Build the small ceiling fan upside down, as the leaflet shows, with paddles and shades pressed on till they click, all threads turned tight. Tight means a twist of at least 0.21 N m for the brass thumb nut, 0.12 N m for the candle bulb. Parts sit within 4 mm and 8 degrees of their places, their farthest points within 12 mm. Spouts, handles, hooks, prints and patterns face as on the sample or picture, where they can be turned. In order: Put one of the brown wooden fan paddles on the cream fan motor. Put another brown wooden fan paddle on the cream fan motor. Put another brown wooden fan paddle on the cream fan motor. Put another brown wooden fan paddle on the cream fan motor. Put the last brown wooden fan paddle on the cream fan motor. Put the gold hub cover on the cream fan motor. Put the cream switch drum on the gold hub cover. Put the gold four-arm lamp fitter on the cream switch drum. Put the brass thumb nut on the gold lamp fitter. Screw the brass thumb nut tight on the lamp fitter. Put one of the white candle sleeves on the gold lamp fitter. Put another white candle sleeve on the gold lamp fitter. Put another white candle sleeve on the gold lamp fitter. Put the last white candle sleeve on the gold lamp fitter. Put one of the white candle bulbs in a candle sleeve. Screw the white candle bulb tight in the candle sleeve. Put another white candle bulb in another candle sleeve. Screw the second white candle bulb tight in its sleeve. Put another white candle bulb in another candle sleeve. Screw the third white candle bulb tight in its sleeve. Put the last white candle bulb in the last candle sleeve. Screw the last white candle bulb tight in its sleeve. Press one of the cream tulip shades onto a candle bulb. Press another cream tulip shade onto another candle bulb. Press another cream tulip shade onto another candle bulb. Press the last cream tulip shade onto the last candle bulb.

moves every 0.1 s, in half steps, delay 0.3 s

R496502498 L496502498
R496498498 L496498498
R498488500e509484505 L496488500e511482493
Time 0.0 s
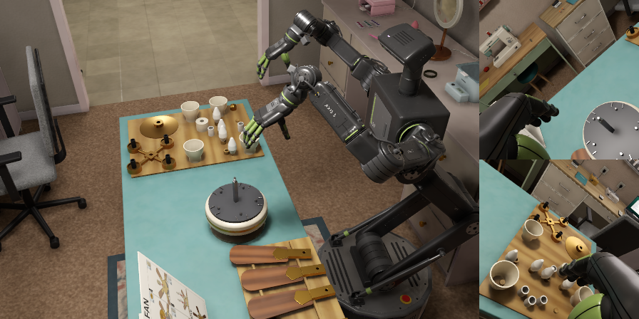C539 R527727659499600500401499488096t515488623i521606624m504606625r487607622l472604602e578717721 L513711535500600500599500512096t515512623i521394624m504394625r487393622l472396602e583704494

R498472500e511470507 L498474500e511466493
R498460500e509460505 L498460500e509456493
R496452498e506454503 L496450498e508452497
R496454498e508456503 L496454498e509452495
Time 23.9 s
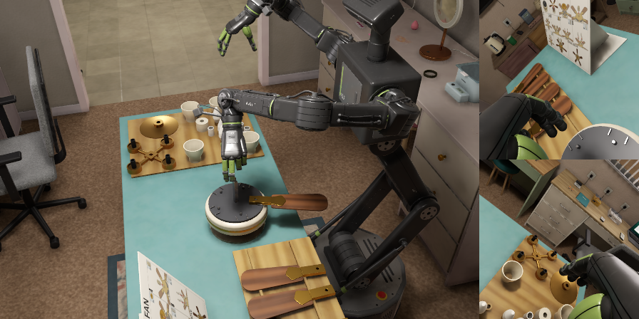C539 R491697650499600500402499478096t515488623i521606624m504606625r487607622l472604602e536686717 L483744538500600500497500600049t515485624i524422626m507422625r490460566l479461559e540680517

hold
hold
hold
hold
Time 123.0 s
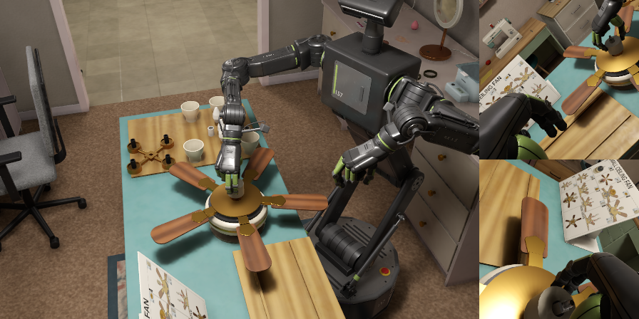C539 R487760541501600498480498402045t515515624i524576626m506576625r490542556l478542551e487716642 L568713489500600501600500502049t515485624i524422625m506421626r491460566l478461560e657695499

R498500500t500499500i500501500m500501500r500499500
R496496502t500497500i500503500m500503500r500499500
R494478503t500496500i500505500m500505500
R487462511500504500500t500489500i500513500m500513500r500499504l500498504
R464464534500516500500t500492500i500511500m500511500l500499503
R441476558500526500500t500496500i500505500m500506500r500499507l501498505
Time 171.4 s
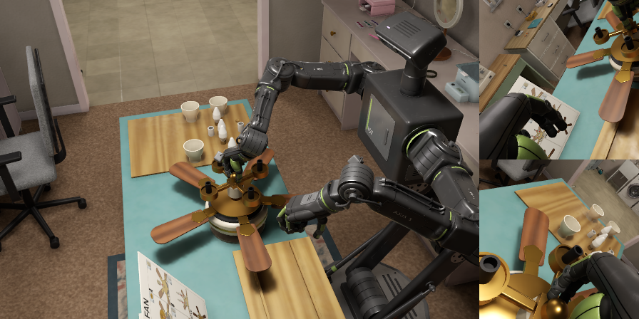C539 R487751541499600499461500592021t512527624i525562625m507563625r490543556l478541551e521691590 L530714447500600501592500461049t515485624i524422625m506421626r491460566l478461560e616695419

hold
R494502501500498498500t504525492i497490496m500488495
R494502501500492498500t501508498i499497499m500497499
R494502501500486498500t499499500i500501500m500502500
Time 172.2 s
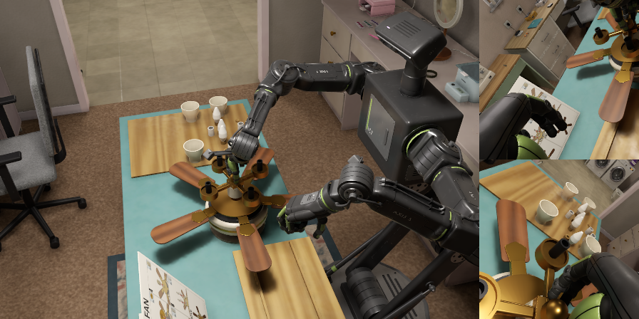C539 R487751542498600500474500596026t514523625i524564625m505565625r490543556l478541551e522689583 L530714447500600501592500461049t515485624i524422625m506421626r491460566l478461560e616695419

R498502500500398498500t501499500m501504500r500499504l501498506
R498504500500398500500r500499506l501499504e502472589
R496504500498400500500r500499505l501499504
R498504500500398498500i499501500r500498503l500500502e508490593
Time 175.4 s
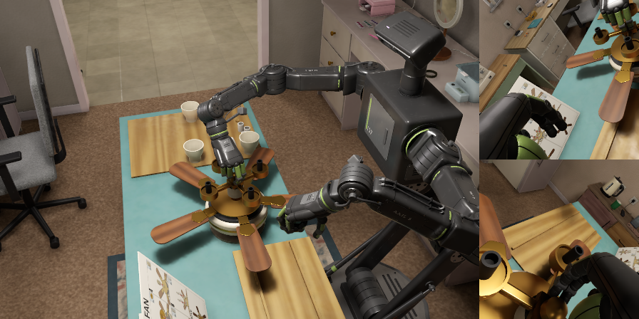C539 R487751541500600500550500414027t515524624i523567625m506565626r490540566l479539560e518709614 L530714447500600501592500461049t515485624i524422625m506421626r491460566l478461560e616695419

R494504503500528500500t501507499i500496499m500496499
R494504501500558500500t502520495i499490497m500489496r500500498l500500498e512484568
R494504501500584500500t503531489i498484494m499484493r500500497l501500497
R494502501498590500500t504533487i497482493m499484492r500500497e522458577
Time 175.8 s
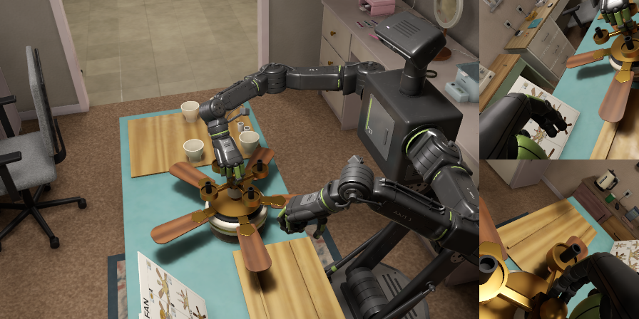C539 R487751541499600500540500408025t515524624i524564626m506565626r490540566l479539560e519709618 L530714447500600501592500461049t515485624i524422625m506421626r491460566l478461560e616695419

R494502501498584500500t504533487i496482493m499483492r500500497l501501497
R494502501498580500500t504530489i496483494m500484493r500500497e516444538
R494502501498576500500t505531488r500500497l500500498
R494502501500574498500t505533487i497482493m499483492r500500497l500500498e508446503
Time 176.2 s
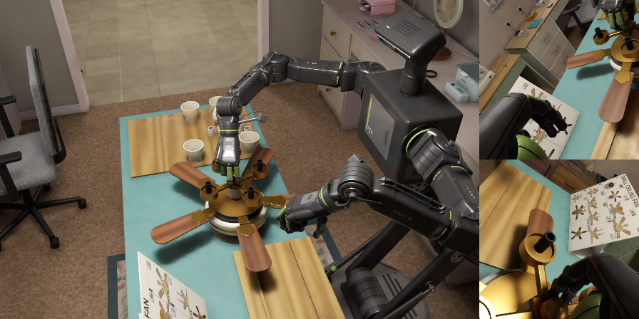C539 R487751541500600500486500401020t514527624i525563625m506563625r490540563l479539557e521705628 L530713447500600501592500461049t515485624i524422625m506421626r491460566l478461560e616695419

R494502501500578498500t505532487m499484492l500500498
R494502501500582500500t504529489i497484494m499485493r500501497l500501498
R494502501500588500500t504525492i497486495m500487495l500501498e494472463
R494502501500594500500t505529490i497484495m500486494
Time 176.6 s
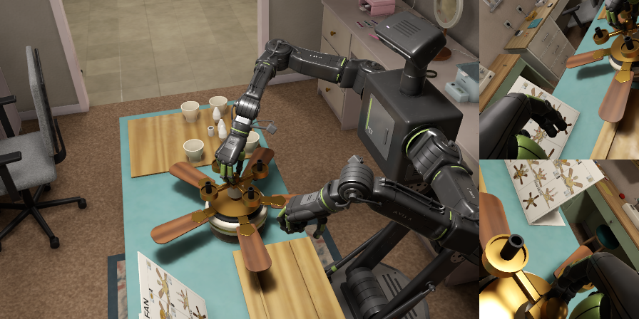C539 R487751541500600500435500424020t514527624i524562625m505562625r490540559l479540554e523695631 L530714447500600501592500461049t515485624i524422625m506421626r491460566l478461560e616695419

R494502501500600500500t504528490i497485494r499501499l500501499e490476428
R494502501500602500500t504529489i497484494l500501499
R496502502500600500500t505533487i497483493m499484492r500502499
R496502502500600500500t506535486e497496415
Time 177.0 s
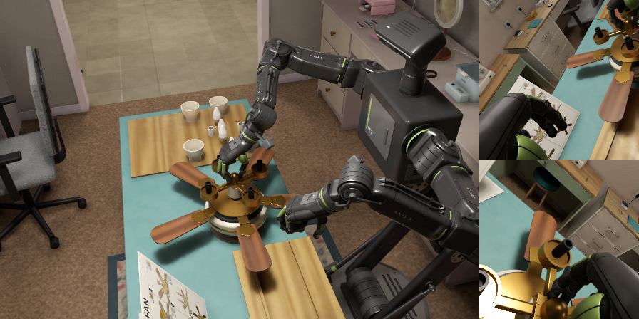C539 R487751541500600500402500481021t514526624i524562626m506562625r490541557l478541552e521690622 L530714447500600501592500461049t515485624i524422625m506421626r491460566l478461560e616695419

R496502502500602500500m498483492
R496502502500600500500
R496502502500600498500e511502425
R496504502498602498500e519480422
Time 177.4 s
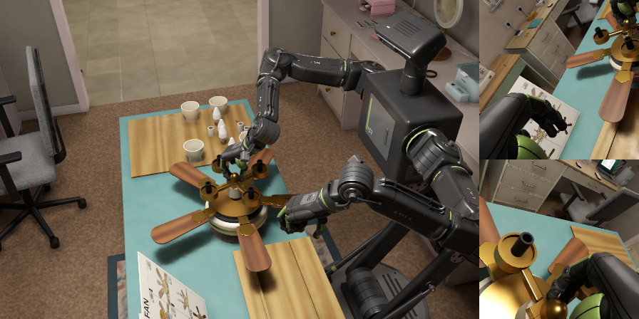C539 R487751541499600499415499553020t513526624i525561625m507562625r490543556l478542551e519689604 L530713447500600501592500461049t515485624i524422625m506421626r491460566l478461560e616695419

R496502500500582500500e519480438
R496502500500544500500
Rt508534486i496483493
hold
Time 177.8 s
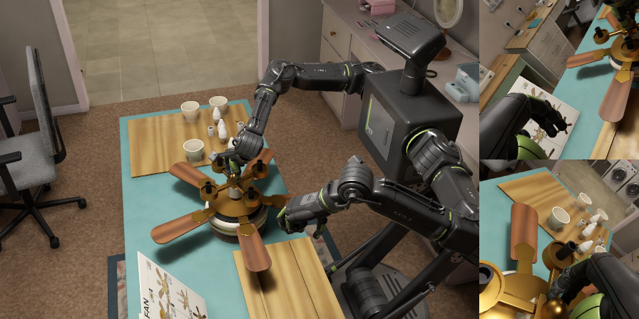C539 R487751542498600500478499597020t513526624i525561625m505562625r490543556l478542551e522690583 L530714447500600501592500461049t515485624i524422625m506421626r491460566l478461560e616695419

hold
R494502499498496498500t504520494i498490497m500491496
R494502499498492498500t500502500i500499500m500499500
R494502499498488498500t499498500i500502500m500502500
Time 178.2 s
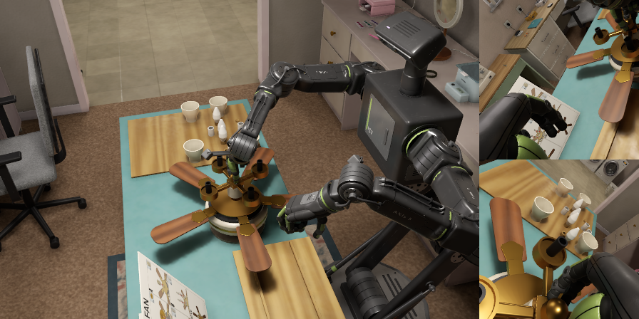C539 R487751542498600500483500599020t514526624i525561625m505561625r490543556l478542551e523691582 L530714447500600501592500461049t515485624i524422625m506421626r491460566l478461560e616695419

R494502499498478498500t499497500i500504500m500504500
R494504499498446500500t500493499i500510499m500510499r500499502l500499501e498462540
R496504500500414500500t501493500i500510500m501512500r500498504l500498504
R498504500500400498500t501497500m501507500r500499503l500499503
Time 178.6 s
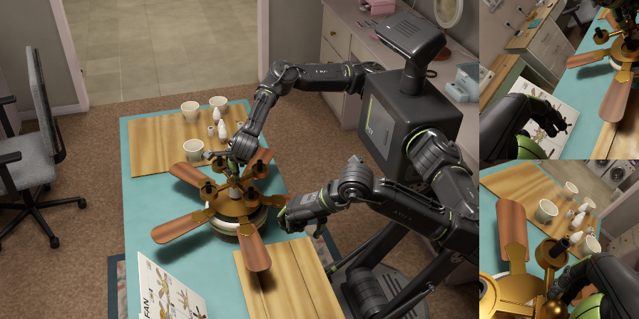C539 R487751542499600500476500597025t514524624i525563625m505564626r490543556l478542551e522690583 L530714447500600501592500461049t515485624i524422625m506421626r491460566l478461560e616695419

R496504500500400498500t501501500i499502500m501502500r500499506l501499505
R496504500500398498500t501503500i499500500e502472589
R496502498498398500500l500500503
R498502500498400500500r500500502l500500502e508490593
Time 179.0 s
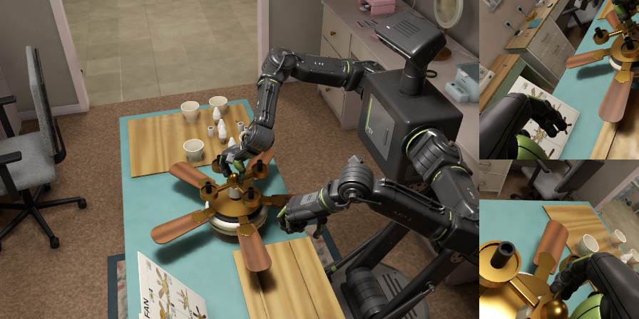C539 R487751541499600499424500565041t514518624i525573625m506574625r490541559l478540554e521684594 L531714447500600501592500461049t515485624i524422625m506421626r491460566l478461560e616695419

R498502500500400498500r500500502l500500502
R498504500500402498500e512506586
R498504500498404500500e514508572
R496504500498414500500r500500501e514498552
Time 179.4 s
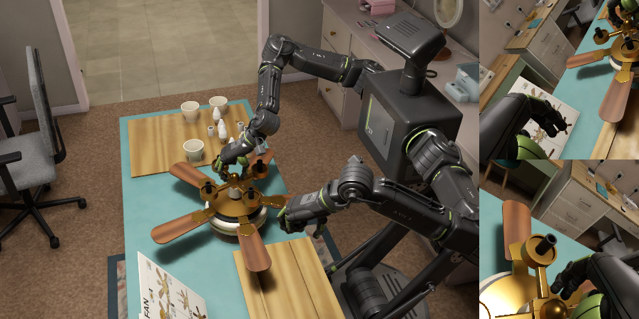C539 R487751541500600500401500484038t515520624i524573625m506574625r491541565l478540558e522682617 L530713447500600501592500461049t515485624i524422625m506421626r491460566l478461560e616695419

R494504499498426498500
R494502499500432498500
R496504502500432500500
R496504502500432500500e497556526
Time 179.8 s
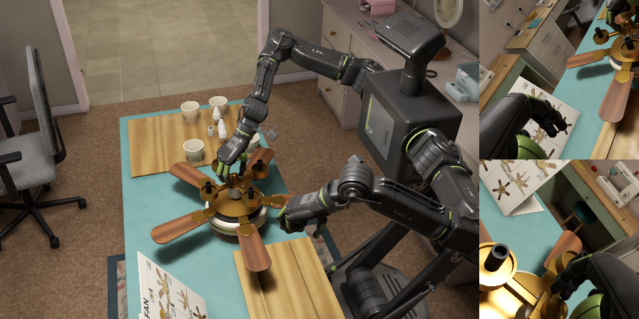C539 R487751541500600500426500433038t515520624i524573625m506574625r491541566l478540559e524683626 L530713447500600501592500461049t515485624i524422625m506421626r491460566l478461560e616695419

R496504502500432500500e492580515
R494504501500422500500e490592497
R494504503500412500500
R496504502500406500500
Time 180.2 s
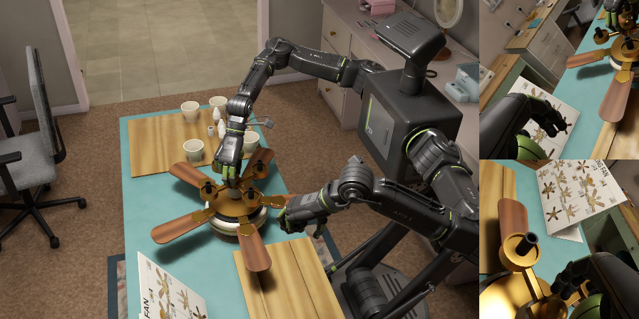C539 R487751540501600500468500405038t515520624i524573625m506574625r491541566l478540559e523692630 L530714447500600501592500461049t515485624i524422625m506421626r491460566l478461560e616695419

R496502500500402502500
R498502500500428500500
R496502500500468500500
R494504503
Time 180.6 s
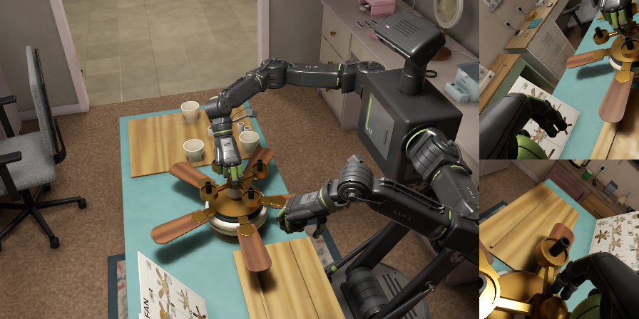C539 R487751541500600500542500409038t515520624i524573625m506574625r491541566l478540559e519709617 L530714447500600501592500461049t515485624i524422625m506421626r491460566l478461560e616695419

hold
hold
hold
R494502499500506500500t500504500i500495500m500495500
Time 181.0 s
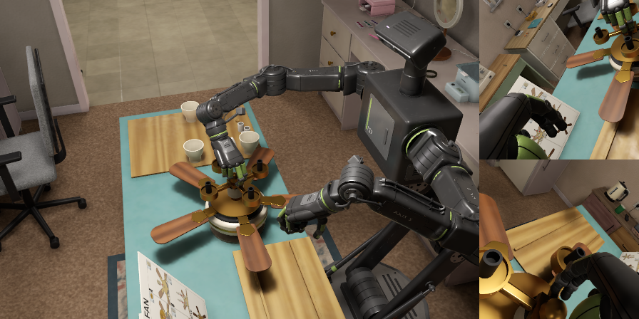C539 R487751541500600500554500416038t515520624i524573625m506574625r491541566l478540559e518709613 L531714447500600501592500461049t515485624i524422625m506421626r491460566l478461560e616695419

R494502499500510500500
Rt500504500i500495500m500495500
R496504502500504500500t500503500i500495500m500495500
Rt500503500i500495500m500495500
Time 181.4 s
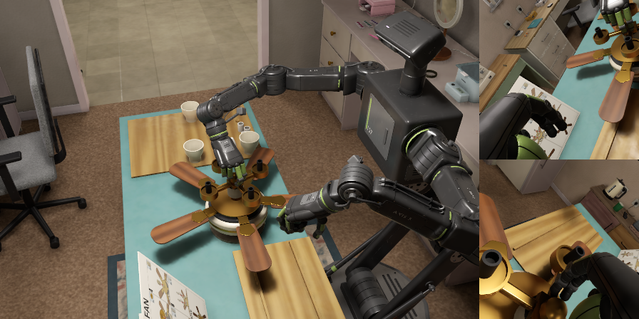C539 R487751541500600500551500414032t515523624i524569625m506570625r491541566l478540559e518709614 L530714447500600501592500461049t515485624i524422625m506421626r491460566l478461560e616695419

R496504502500502500500t500499500i500495500m500495500
R494504501500504500500i499500500m500495500
R494504501500506500500t500501500i500499500m500499500
R494504501500514498500t501514497i499493498m500494497r500500499l501500499
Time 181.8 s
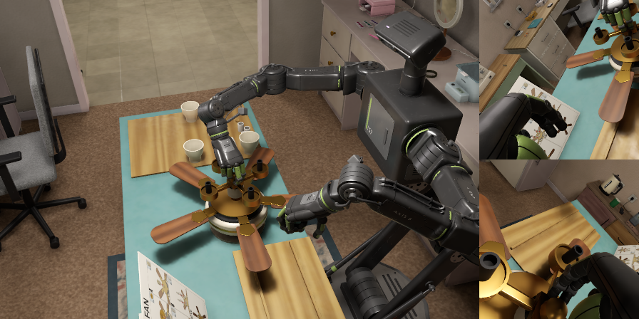C539 R487751541500600500549501413026t515524624i524565626m506565625r491541566l478540559e518709615 L530714447500600501592500461049t515485624i524422625m506421626r491460566l478461560e616695419

R494504501498528498500t503526493i498487496m500489495r500500497l501500498
R494504501500558500500i498487496m500488495l501500497e512484568
R494502501500584502500t503525492i498487496r499500497
R496502502498586502500t503526491i498486495m499487494r499500497l500500498e520452573
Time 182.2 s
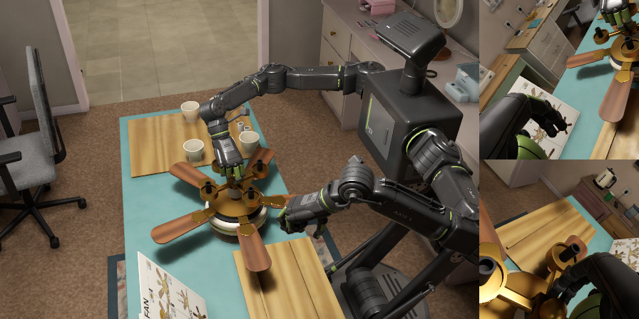C539 R487751541500600501541500409023t514525624i524564625m506563625r491541565l479540559e519709616 L531714447500600501592500461049t515485624i524422625m506421626r491460566l478461560e616695419

R496502502498580500500t504529490i498484495m499486494r500500497l500500498
R496502502498578498500t504530489i498484494m499485493r500500497l500500498
R494502499498576498500t504525491i498486495m499487494r500501497l500501498
R496502500500574500500t505530489i497484494m499485493l500501498e508444503
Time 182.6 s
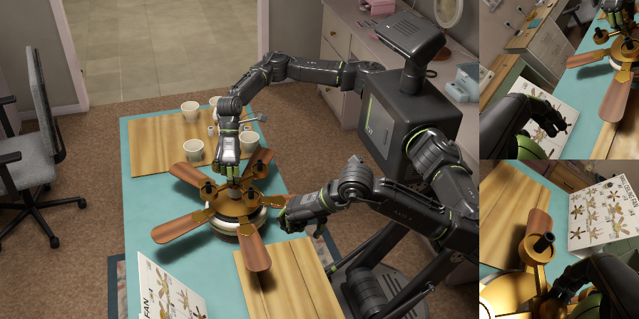C539 R487751541500600500478500402022t514527624i524563625m506563625r490540561l479540555e522702630 L531714447500600501592500461049t515485624i524422625m506421626r491460566l478461560e616695419

R496502500500576500500t505528490i497486495m499487494r500501497l500501498
R496502502500582500500t505530489i497484495m499485494l500501498
R496502502500588500500t506534486i497482493m499484492r500501498e494472461
R494502499500594500500
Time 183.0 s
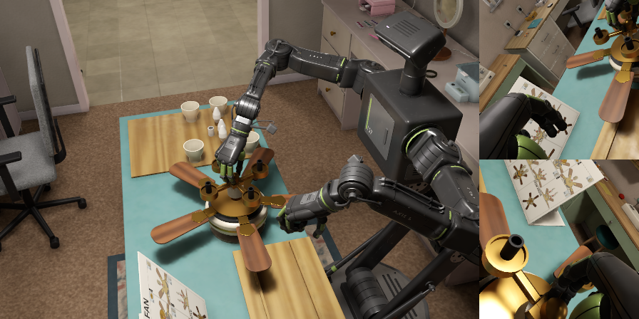C539 R487751541500600500435500424021t514527624i524563625m506563625r490541558l478541553e523695631 L530713447500600501592500461049t515485624i524422625m506421626r491460566l478461560e616695419

R494502499500600500500r500502499e490476430
R494502499500602500500m500484493
R494502499500602498500
R494502499500602498500e497496415
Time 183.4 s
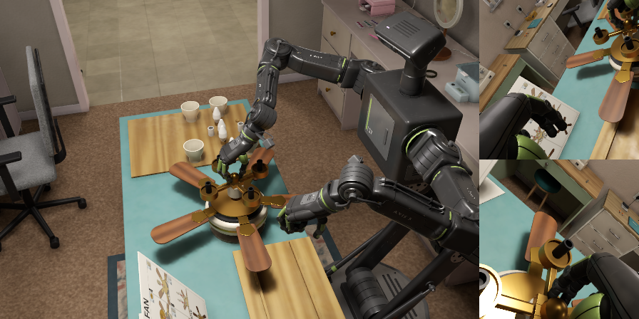C539 R487751541499600499401499489021t514527624i524563625m506562625r490542556l478542551e521689618 L531713447500600501592500461049t515485624i524422625m506421626r491460566l478461560e616695419

R496502500502600500500
R496502500502600500500
R496504500500602498500e511500421
R496504500500602498500t508534486e519484420
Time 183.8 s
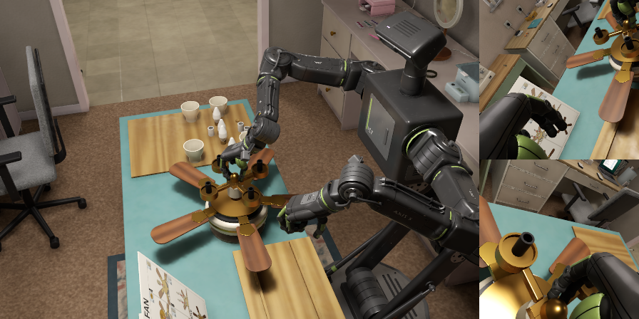C539 R487751541499600499420500560021t513526624i524562625m507563625r490543556l478542551e519690600 L531713447500600501592500461049t515485624i524422625m506421626r491460566l478461560e616695419

R496502500500586498500e519482436
R494502499500548498500
R494502499500516498500
hold
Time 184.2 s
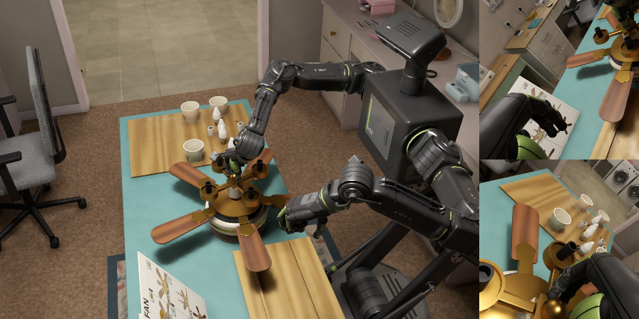C539 R487751542498600500477500597021t513527624i524562625m507563625r490543556l478542551e522690583 L531714447500600501592500461049t515485624i524422625m506421626r491460566l478461560e616695419

Rt509534486
Rt506522494i498489497m499490496
R494502499500496498500t501504499i500498499m500498499
R494502499500490498500t499498500i500502500m500502500
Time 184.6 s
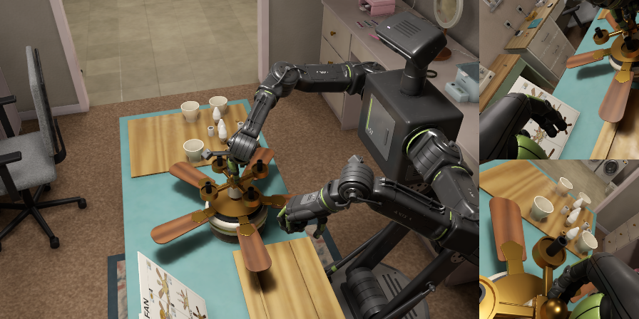C539 R487751542498600500484500599021t513527624i524562625m507563625r490543556l478542551e523690581 L531714447500600501592500461049t515485624i524422625m506421626r491460566l478461560e616695419

R494502499498486498500t499497500i500504500m500504500
R494504499498470498500t500494500i500509500m500509500r500499501l500499501
R496504500500436498500t501494500i500508500m500510500r500499502l500500503
R498502498500408498500t502497500i499506500m500506500r500498506l500499504e496456568
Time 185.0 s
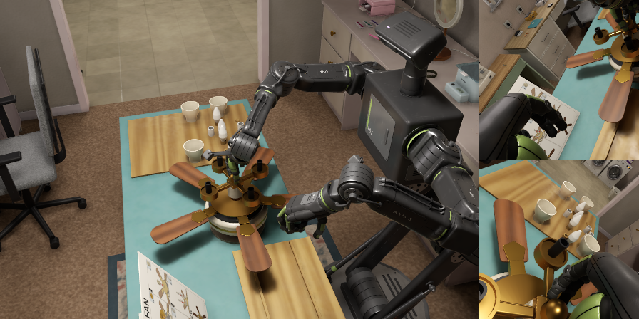C539 R487751542498600500478500597027t513523624i525565625m507565625r490543556l478542551e523690583 L530714447500600501592500461049t515485624i524422625m506421626r491460566l478461560e616695419

R498502500500398498500t501500500r500499504l501497504
R498504500500398500500r500499507l501498504
R498504500498396500500t501501500l501499504e502474591
R498504500498398498500r500499503
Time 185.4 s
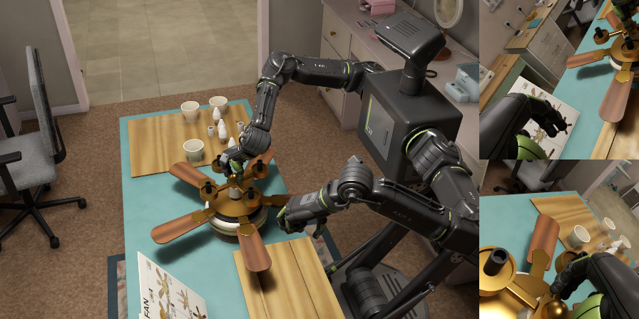C539 R486751541499600500433500574040t514519624i524573625m507574625r490541560l478541555e522685591 L530714447500600501592500461049t515485624i524422625m506421626r491460566l478461560e616695419

R498504500500398498500r500500502e509492596
R498504498500396498500
R498502498498396498500e514506586
R496504500498404500500e517498566
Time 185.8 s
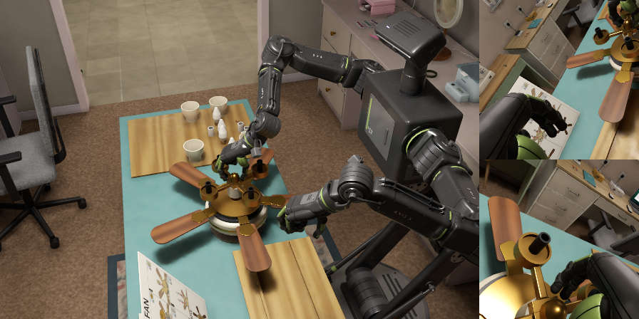C539 R487751541500600500400500497039t515520624i524573625m507574625r491540565l479539559e522682614 L530714447500600501592500461049t515485624i524422625m506421626r491460566l478461560e616695419

R494502501498418500500
R496504500498430498500
R496502500500434500500
R494504501500434500500e497544524
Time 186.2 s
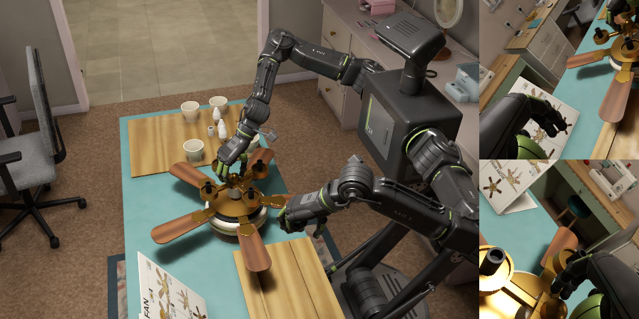C539 R487751541500600500427500432039t515520624i524573625m507574625r491541566l479539559e524684627 L530714447500600501592500461049t515485624i524422625m506421626r491460566l478461560e616695419

R494504501500432500500e494568519
R494504501500430500500e493582509
R496504502500420500500e490588485 Le518504498
R496504502500410500500e487568458
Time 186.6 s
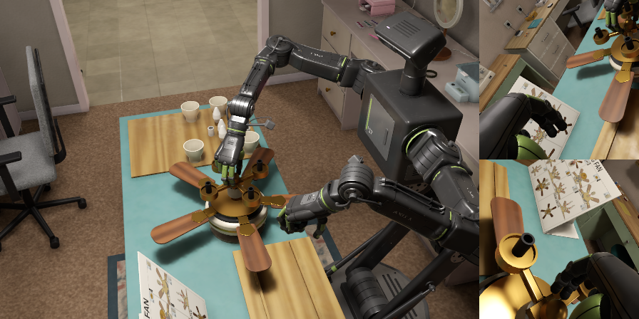C539 R487751540500600500462500407039t515520624i524573625m507574625r491541566l479539559e523691630 L530713447500600501592500461049t515485624i524422625m506421626r491460566l478461560e616695419

R496504502500402500500
R496502500500402500500
R496500500500436500500
R496502500500474502500
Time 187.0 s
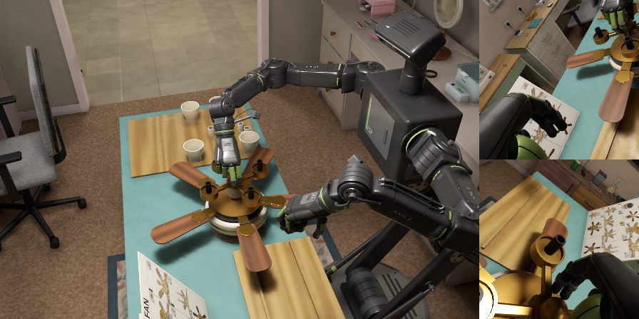C539 R487751541501600500523500403039t515520624i524573625m507574625r491541566l479539559e520709624 L530714447500600501592500461049t515485624i524422625m506421626r491460566l478461560e616695419

hold
hold
hold
hold
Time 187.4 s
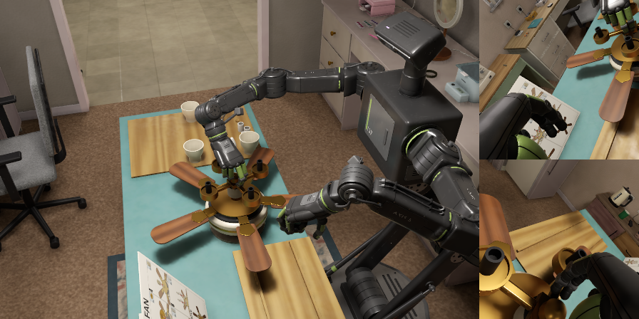C539 R488751540500600500558500419039t515520624i524573625m507574625r491541566l479539559e518711611 L530714447500600501592500461049t515485624i524422625m506421626r491460566l478461560e616695419

R494504501500504498500t500505500i500495500m500495500
R494504501502508498500
Ri500495500m500495500
R494502501500504500500t500501500i500495500m500495500
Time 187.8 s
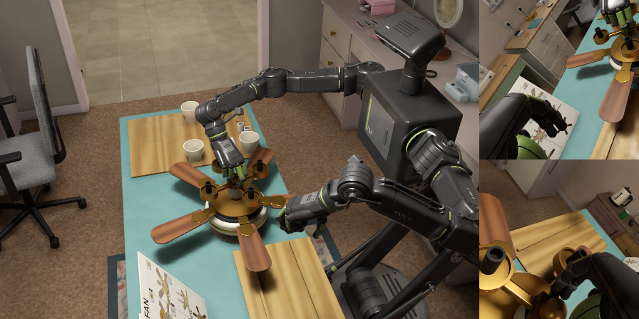C539 R487751541500600500558500418039t515520624i524573625m507574625r491541566l479539559e518711611 L530714447500600501592500461049t515485624i524422625m506421626r491460566l478461560e616695419

Rt500499500i500495500m500495500
R494504501500502500500i500495500m500495500
R494504501500504500500i500495500m500494500
R494504501500506500500t500507499i500497499m499497499r500500499
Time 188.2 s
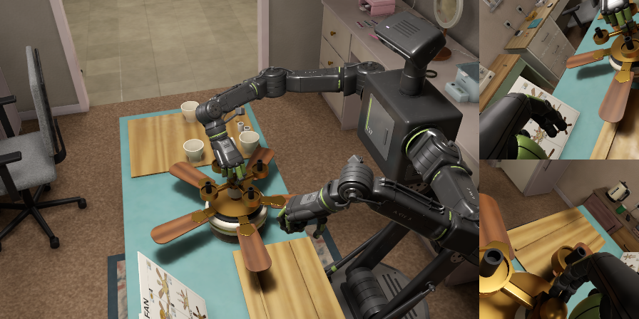C539 R487751541500600501554500416028t515524624i524566625m507567625r491541566l479539559e518711612 L530714447500600501592500461049t515485624i524422625m506421626r491460566l478461560e616695419

R494504503500514500500t502521495i498491497m499491496r500500497l500501498
R494504503500528500500t503532488i497486494m499486492
R494504501500558500500t504533488i497484494m499484492r499500497l501500497e512490572
R492502501500584500500t504533487i498482493m499483492r499500497l501500498
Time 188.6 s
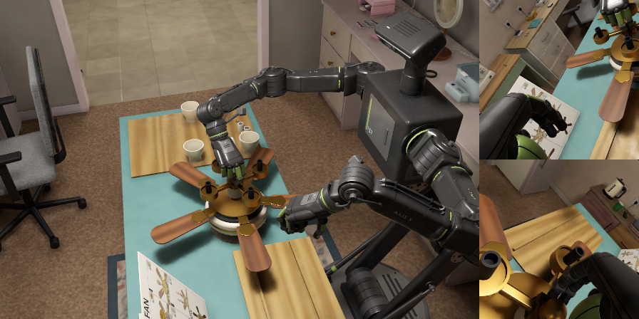C539 R487751541500600501549501413023t515525624i524563625m506564626r491541565l479539559e518711614 L531714447500600501592500461049t515485624i524422625m506421626r491460566l478461560e616695419

R494502501498592502500r500500497l501500498
R494502501498590502500r500500497l500500498e517462566
R494502501498584500500l500500498
R494502501498580498500r500501497l500500498
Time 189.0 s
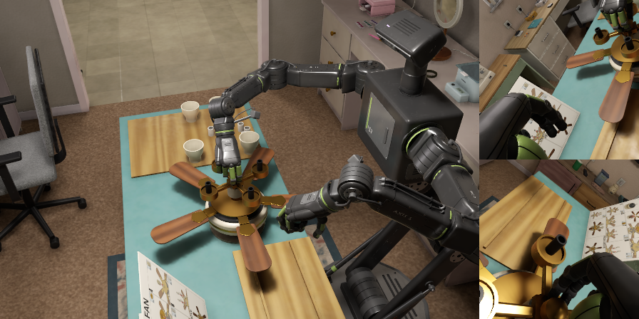C539 R487751541501600501506501400021t515527624i524563625m506563625r490541562l479540556e520710624 L530713447500600501592500461049t515485624i524422625m506421626r491460566l478461560e616694419

R494502501500580498500
R494502499500584500500r500501498l500501498
R494502499500586500500
R494502501500592500500r500501498
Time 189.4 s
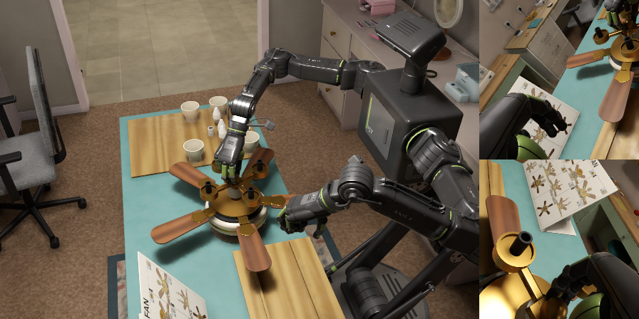C539 R487751541501600499447500415020t514527624i525562625m505563625r490541559l479540553e523703632 L530714447500600501592500461049t515485624i524422625m506421626r491460566l478461560e616694419

R494502501500600500500
R494502501500604500500t506533487i495482493r499501499l500501499
R494502501500604500500e487490416
R494502501500602500500
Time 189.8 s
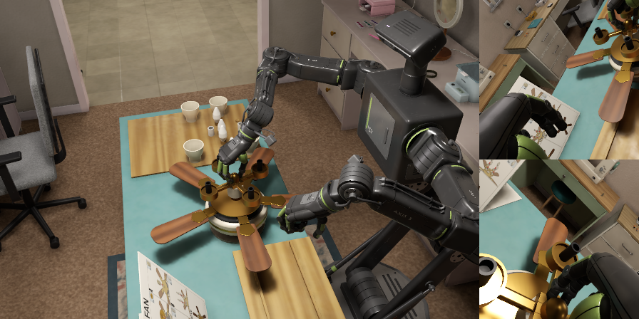C539 R487751541500600499403500475020t513527624i525562625m505562625r490542556l478541552e520699623 L530714447500600501592500461049t515485624i524422625m506421626r491460566l478461560e616694419

R496504502502602498500e498484411
R496504502502604498500e507458406
R496504502502604498500e514450409
R496504502500602500500e520456416
